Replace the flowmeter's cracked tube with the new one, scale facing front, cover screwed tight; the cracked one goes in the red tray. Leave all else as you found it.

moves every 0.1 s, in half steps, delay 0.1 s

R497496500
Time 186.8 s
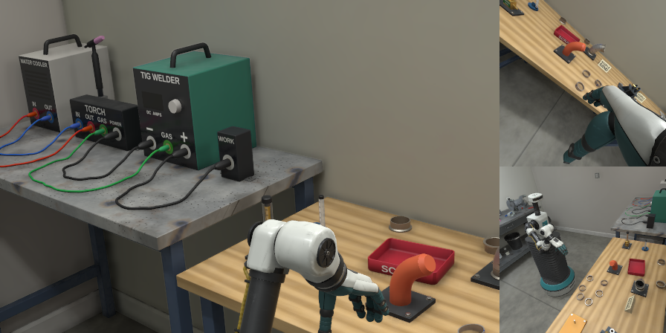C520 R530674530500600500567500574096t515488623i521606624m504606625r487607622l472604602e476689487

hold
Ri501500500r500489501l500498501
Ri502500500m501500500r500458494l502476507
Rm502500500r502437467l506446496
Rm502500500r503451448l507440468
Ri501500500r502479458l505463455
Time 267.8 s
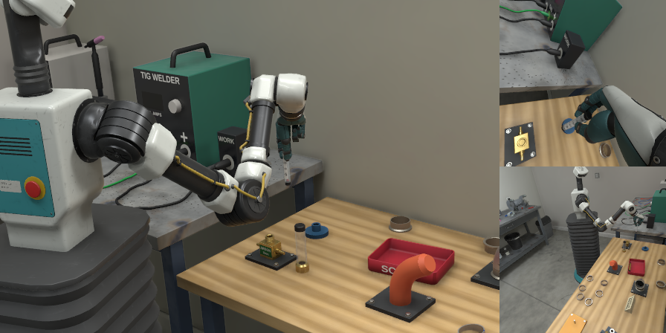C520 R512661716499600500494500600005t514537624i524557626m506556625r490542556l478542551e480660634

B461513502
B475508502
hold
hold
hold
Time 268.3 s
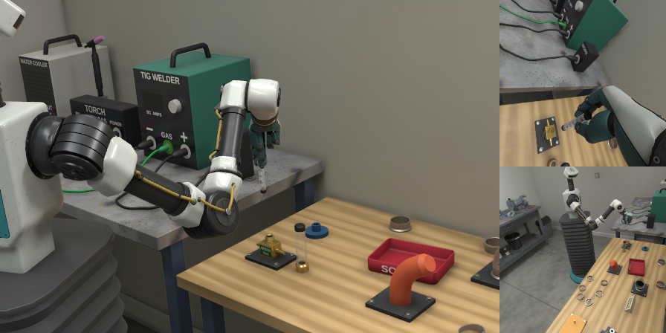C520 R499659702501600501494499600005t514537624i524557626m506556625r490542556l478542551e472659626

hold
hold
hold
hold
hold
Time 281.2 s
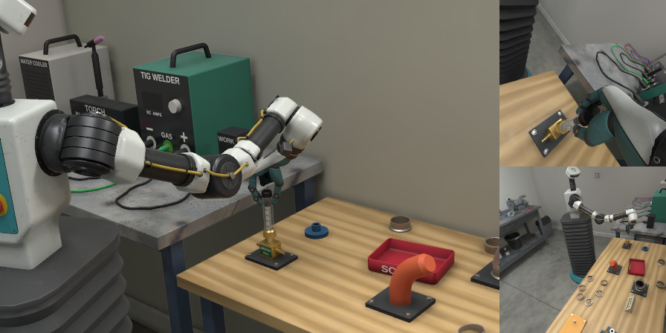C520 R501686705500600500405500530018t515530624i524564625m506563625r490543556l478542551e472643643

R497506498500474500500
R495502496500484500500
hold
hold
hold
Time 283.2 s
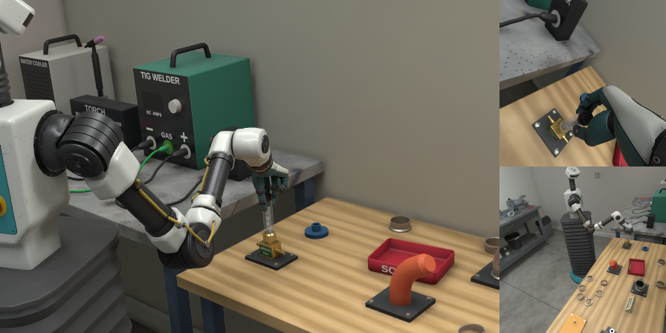C520 R501688704499600500547500588018t516531624i524564625m506563625r490543556l478542551e454674621

R497500500500620497500
R497500500500620500500
R497500500500620500500
R497500500501620498500
R497498500500620497500
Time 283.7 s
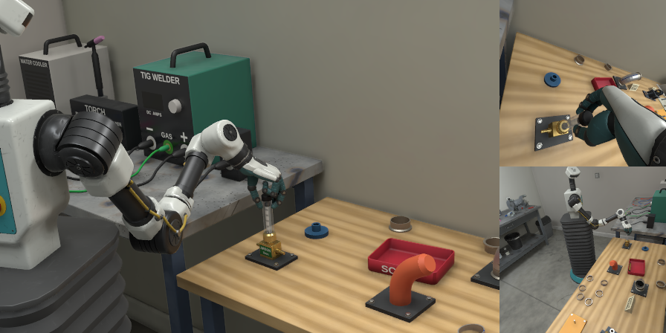C520 R501688705499600500600501509018t515531624i524564625m505563626r490543556l478542551e439670638

R497498500501618498500
R496498499500602500500
R497498498500580500500
R497494498500548500500
R497490498500522500500
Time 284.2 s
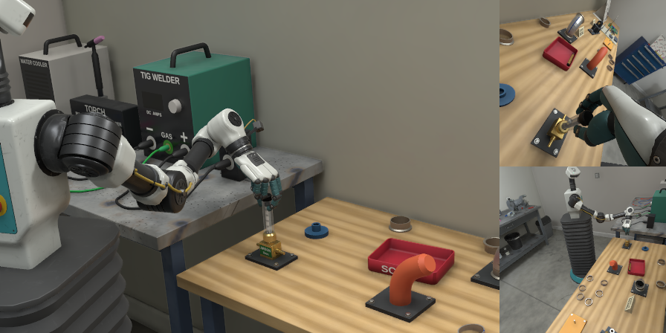C520 R501688705500600500571500429018t514531624i524564625m505564626r490543556l478542551e443653654

R497490498
hold
Ri499492497m500490496
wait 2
R497492498501498498500t501510497i499495499m500494498
R498494499501496498500t500502500i500499500m500499500
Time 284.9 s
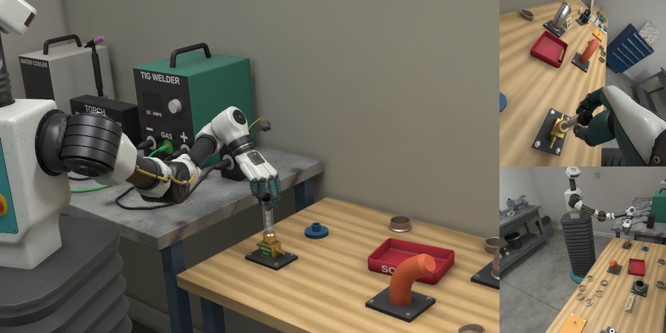C520 R501688705500600500564500423018t514531624i524564625m505564626r490543556l478542551e444650656

R498494499500492500500t500498500i500502500m500502500
R498496499500490500500t500497500i500504500m500504500
R498498499500480500500t500495499i500505500m500506499r500499501l500499501
R498502499500464500500r500499502l500500503
R498502499500434500500t500498500i500501500m501502499r500498506l501498505
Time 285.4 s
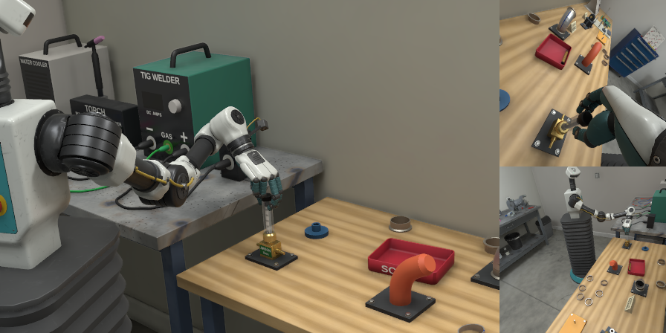C520 R501688705500600500570500428026t515527624i524568625m505568626r490543556l478542551e443652654

R497500498500404500500m501499499r500499504l500499503
R495498496500386500500r500497504l501498505
R495496496500382500500r500498504
R497496498501382498500
R497496498501384498500
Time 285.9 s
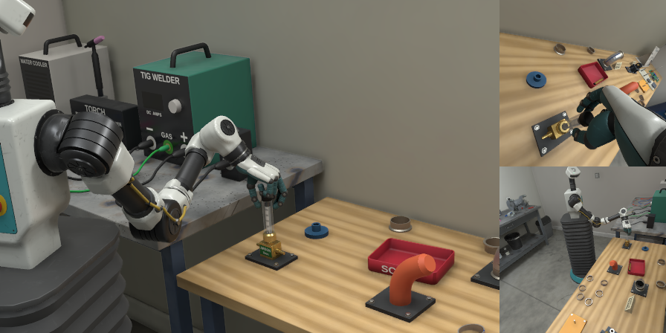C520 R501688705499600500600501497029t514525624i524569625m506569625r490539563l479539558e439668640

R497496498501384498500r500501501l500500501
R497496498498382499500r500501501
R497496498500382500500r500501501
R496496499500382500500
R497496498500382500500
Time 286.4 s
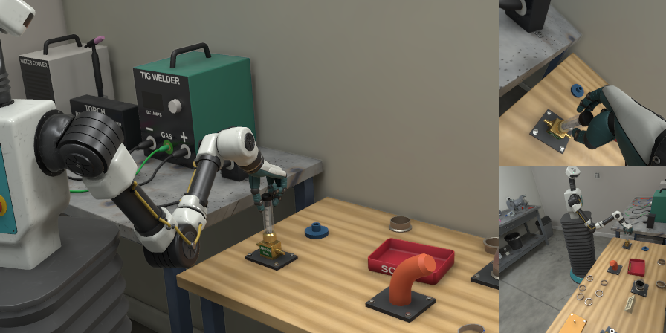C520 R501688704501600500549500587029t514525624i524569625m506569625r490540566l479539560e455674620

R497494498499384502500
R500494497500382503500
R500496497500382503500
R500496497500382503500
R497496498499384502500
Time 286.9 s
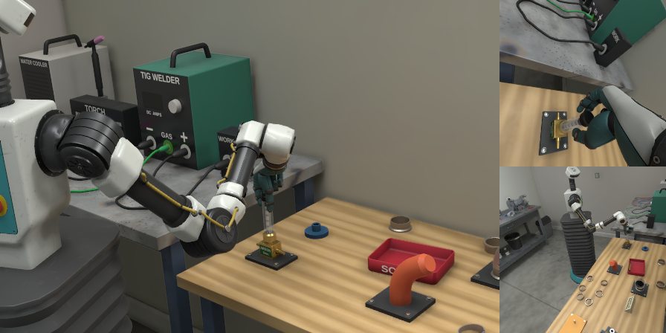C520 R501688704501600500463500593029t514525624i524569625m506569625r490540566l479539560e470665620

R497494498500394500500
R497494498500406500500
R497494498500418500500
R497494498500434500500
R497494498500452500500
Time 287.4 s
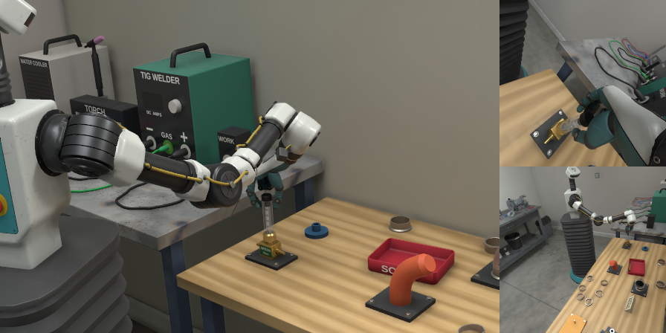C520 R501688704500600500406500533029t514525624i524569625m506569625r490540566l479539560e472646641

hold
R495496496498490499500
hold
hold
hold
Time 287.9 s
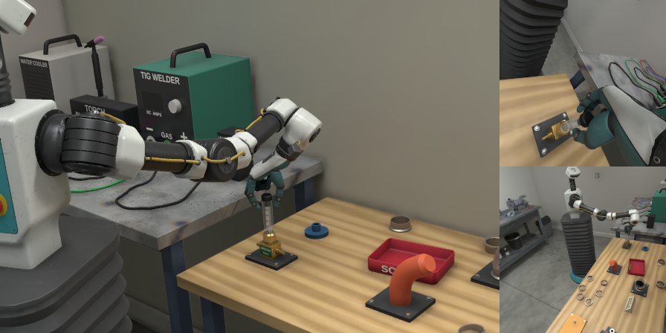C520 R501688704500600500401500512029t514525624i524569625m506569625r490540566l479539560e471637649

hold
hold
R495496496
hold
R495496496
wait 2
R497496498500502500500t501505500i500495500m500496500
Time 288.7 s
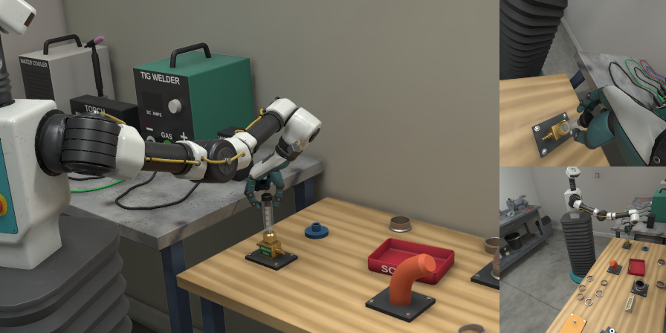C520 R501688704500600500401500512029t514525624i524569625m506569625r490540566l479539560e471637648

R495496496500506500500
R495496496501508498500t500505500i500495500m500495500
R495496496501510498500t500499500i500495500m500495500
R497496498500520500500i500495500m500495500
R497496498500534500500t501500500i500495500m500501500
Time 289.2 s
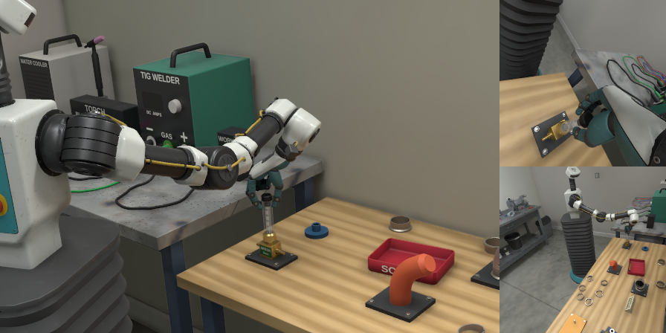C520 R500688704501600500402501518021t514526625i524562625m506564626r490540566l479539560e471640646

R498498499500556500500i500495500
R497498498500574500500t501507498i499498499m500496498
R497498498502588501500t502515496i498495497m500491497r500500498l500500498
R497496498503602500500t502522493i497491496m499488496r500500497l501500497
R497496500503612500500i498489496r500500497
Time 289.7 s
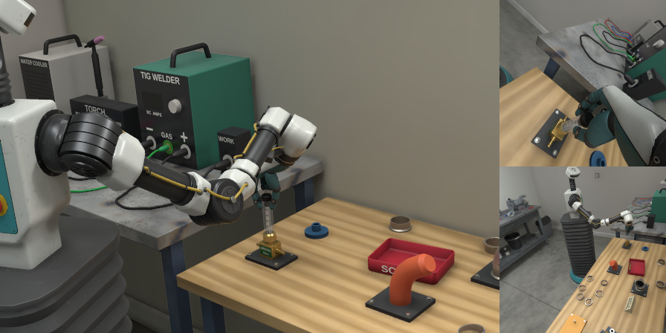C520 R500688704500600500426500567018t515529624i524560625m507563625r490540565l479539559e473655632

R497496500500618500500r500500497l501501497
R497496500500620500500m500487495r500500497
R499496502500620500500r500500497l500500498
R500496500501618498500r500500497l500500498
R498496499501618498500
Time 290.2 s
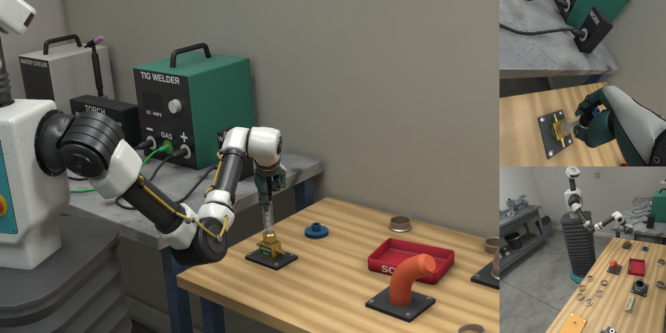C520 R500688705500600500515500599016t514530624i524559625m507563626r490540560l479540555e463671618

R498496499500606497500r500501498l500501498
R500496497498580499500
R498496496498556499500
R498496496498542499500r499501499l500501499
R498496496498538499500
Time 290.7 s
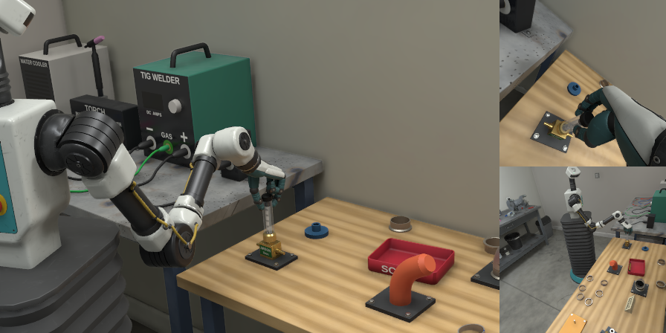C520 R500688705501600501578499563016t515530624i524559625m507564626r490541557l478541552e444675627

R498496496497538500500
R498496496499550502500m499487494r500501499l500501499
R498496496499578502500
R498496496499602502500
R497496498497614500500
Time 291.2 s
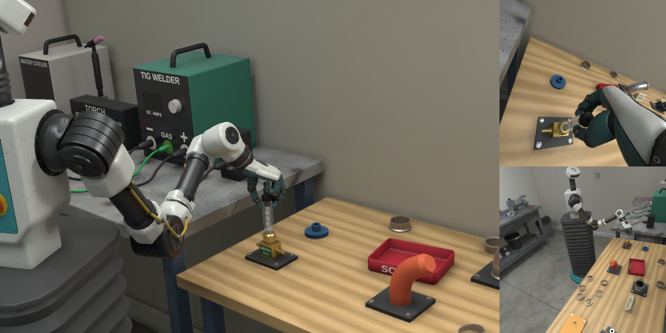C520 R501688705500600501597500522016t515530624i524559625m506563625r490542556l478542551e440673633

R497496498497618500500
R495496496497618500500
R495496496499608502500
R495496496499582502500
R494494495499552502500
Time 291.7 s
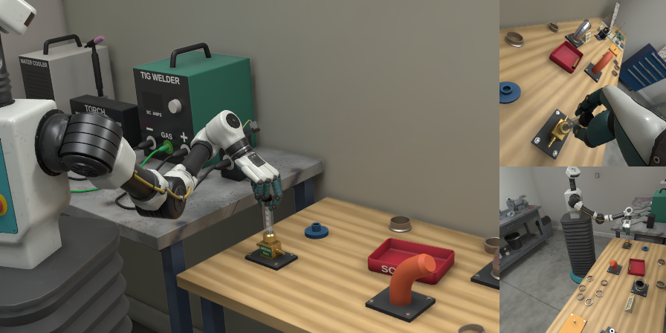C520 R501689705501600501575500434016t515530624i524559625m506563625r490542556l478542551e441657651

R494494495499526502500
hold
hold
R497496498500500500500t500519494i498490497r500501500
hold
hold
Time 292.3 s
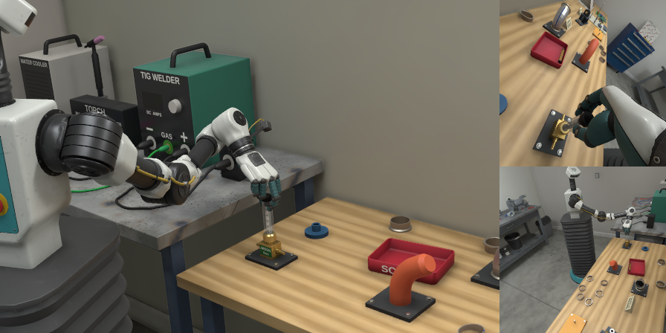C520 R501689705501600501563500422016t516530624i524559625m506563625r490543556l478542551e444651655

hold
R498496499500500500500
hold
R497496498
hold
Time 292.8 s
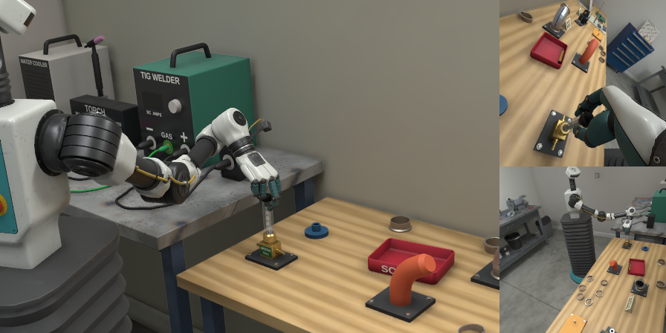C520 R502689705502600501563499422016t515529624i525558625m506563625r490543556l478542551e444650656

hold
R494496498499496502500t500511497i498495498m500493497
R492496497498494503500t500501500i500499500m500499500
R492496497500492503500t500498500i500502500m500502500
R494496498500488503500t500496500i500503500m500504500
R494496498500478500500t499495500i500509500m500506500r500499502l500499501
R496496499498464499500i500509500m500504500r500497503l500498503
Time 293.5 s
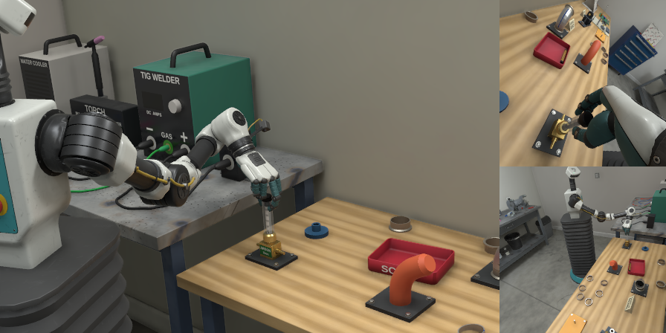C520 R501688705500600501567500426022t515527624i525561626m506565625r490543556l478542551e443652655

R496498499500434500500t500499500i499507500r500497504l501498506
R497498500500406500500t500501500i499502500r500499506l500499504
R497498498500388500500i499499500r500500505l500500502
R497496498500382500500t500501500r500500504l500500502
R495496496500382500500
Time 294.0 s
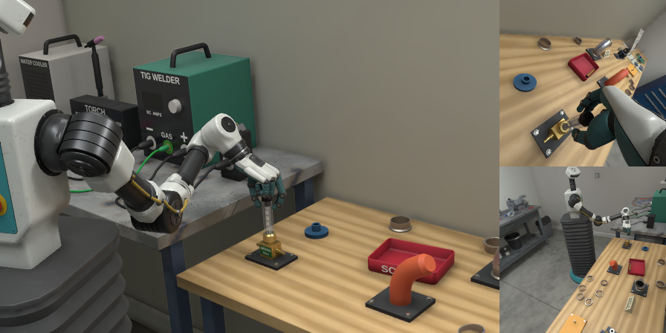C520 R501689705500600500597500477031t515524624i524570626m507569625r490540563l478540556e439665644

R497496498501382498500r500500502
R497496498501382498500l501500501
R497496498501384498500
R497496498500382500500
R497496498500382500500l500499501
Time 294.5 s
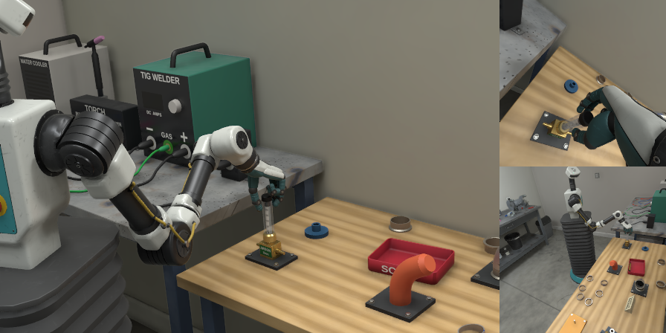C520 R501689705500600500573500569030t515524624i524569626m507569625r490540566l479540558e446675626

R497496498500380500500
R497496498500382500500
R497494498499382502500
R498496496499382502500
R500494497500382503500
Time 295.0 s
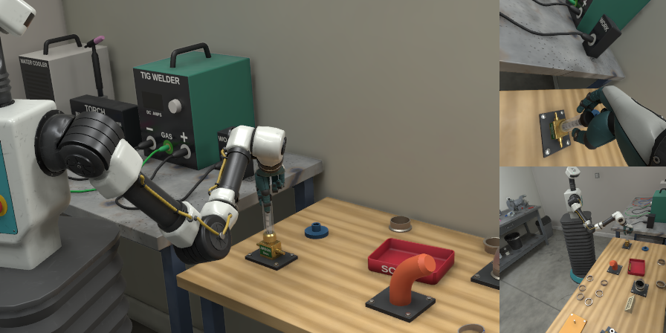C520 R500689704502600500482501598030t515524624i524569626m507569625r490540566l479539559e467668618

R500496497500384503500
R498494499500394503500
R496494499500406500500
R497494498500418500500
R495494496500434500500
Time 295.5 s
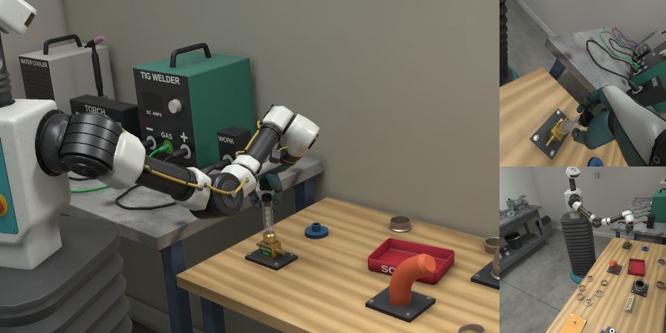C520 R501689704500600501408500540030t515524624i524569626m507569625r490540566l478539559e472647641

R495494496498452499500
R495496496498476499500
hold
R498496496
R497496498501500498500
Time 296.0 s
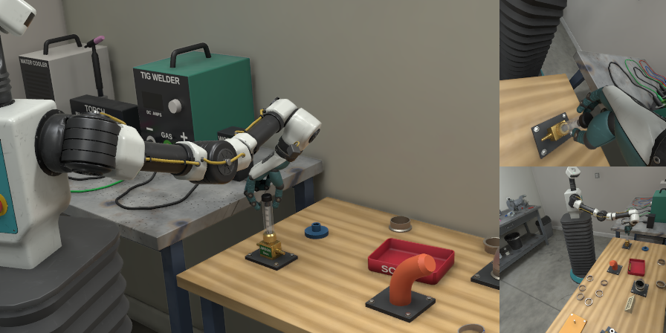C520 R500688704500600500401500512030t515524624i524569626m507569625r490540566l478539559e471638648

R497496498
hold
Rt500503500i500497500m500497500
R497496498500502500500t500505500i500494500m500495500
R497496498500504500500t500505500i500494500m500495500
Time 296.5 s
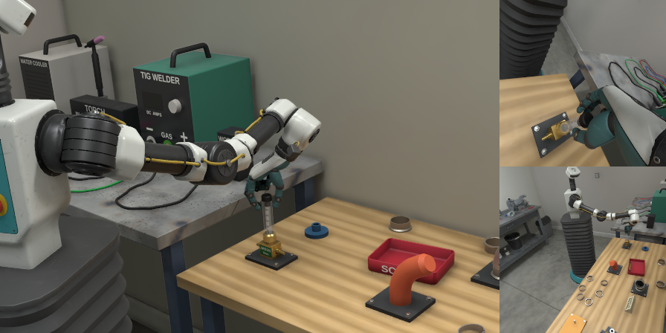C520 R501688704500600500401500513025t515526625i524566626m507567626r490540566l478539559e471638648

R495496496500506500500t500500499i500494500m500494500
R495496496500508500500t500499500i500494500m500494500
R497496498500516500500i500494500m500500499
R497496498500528500500m500501499
R500498497500550500500t501508498i499496498m500495498r500500499
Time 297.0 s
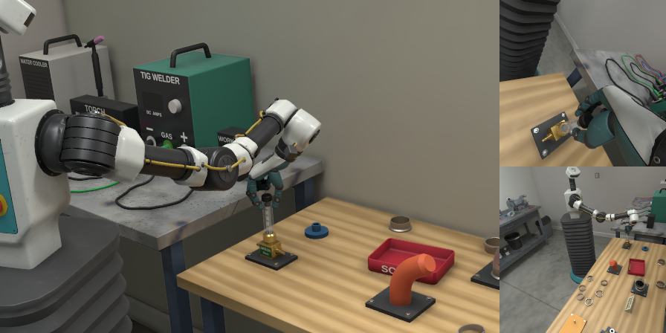C520 R500688704500600500402500521021t515525625i524559626m507563626r490540566l478539559e471641646

R498498499500570500500t502516496i498493497m499490497r500500497l501501498
R497496498500584500500t503523493i498489496m499488496
R497496498501598498500t503521493i498488495r500500497l501500497
R498496499501608498500r500500497l500500498
R498496499501616498500t503519494m500488495r500500497l500500498
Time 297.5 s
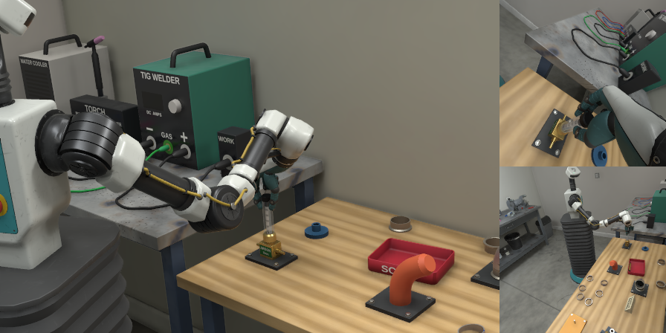C520 R500689704501600500435501576017t515529624i524559625m506563626r490540563l479539557e472658629

R498496499500620500500i497489496r500500497l500500498
R498496499500620500500
R498496499501620498500m499487494r500501497l500501498
R498496499501620498500
R498496499500618497500l500501498
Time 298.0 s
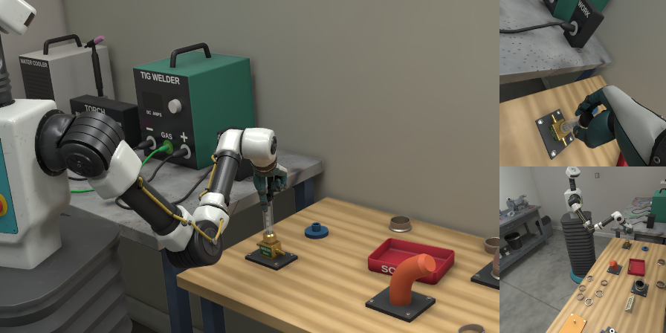C520 R500689705500600500528500596017t515529624i524559626m507563626r490541558l479540553e461672618

R498496499498620499500r499501498l500501498
R497496498498620499500
R498496496498620499500
R497496498497618498500t501519494r500502499
R497496498496618499500
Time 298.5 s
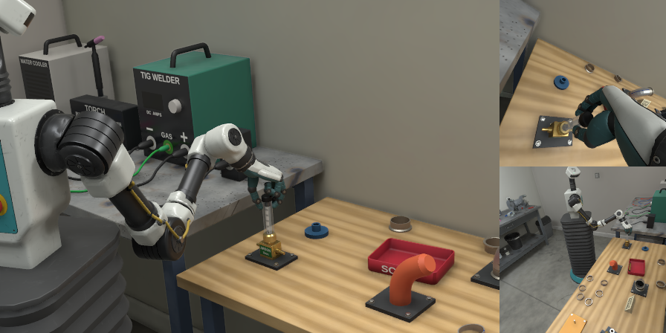C520 R501689705500600501596500529017t516529624i524560626m507562625r490542556l478541551e441674632

R497496498497620500500
R497496498498620499500
R494496498498614499500
R494494498498590499500
R494494498499562502500
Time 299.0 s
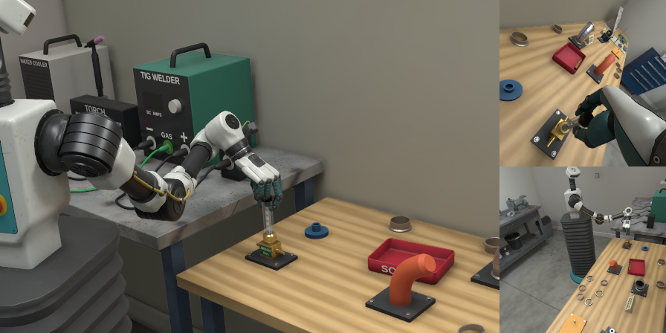C520 R501689705501600500574500433017t515529624i524559626m507562625r490543556l478542551e442654653

R494494498499532502500
hold
hold
hold
R497496498500500500500
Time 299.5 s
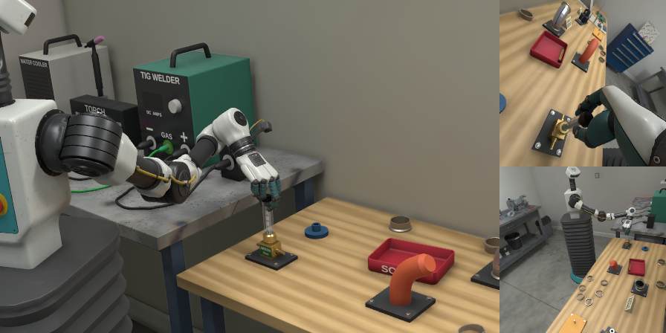C520 R501689705500600500563499422017t515529624i524560626m507562625r490543556l478542551e444650656

hold
hold
hold
R494496501500496500500t500512497i499493498m499493498
R494494501502492501500t500502500i500499500m500499500
R493496500502490501500t500498500i500502500m500502500
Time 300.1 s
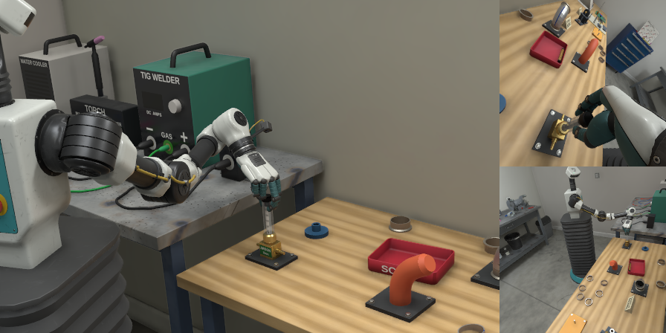C520 R501689705500600500564499423018t516528624i524560626m506563626r490543556l478542551e444650656

R494496501502488501500t500496500i499503500m500503500
R494496501500478500500t499495499i500508499m500505499r500499501l500499501
R497496500500464500500t499497500i499509499m500505499r500499502l501498503
R497496498500434500500t499500500i500506499r500498506l501498505
R497498498500404500500i500501500m500501500r500499504
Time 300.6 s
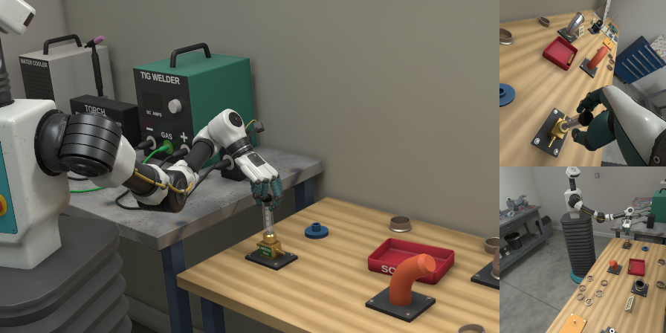C520 R501689705499600500582500443031t515523624i524570625m506569625r490542559l479540554e441657651

R495498496501386498500t500501500r500499507
R497496498501382498500l500500502
R497496498501382498500r500499503
R497496498498384499500r500500501l500500502
R497496498498384499500r500500501
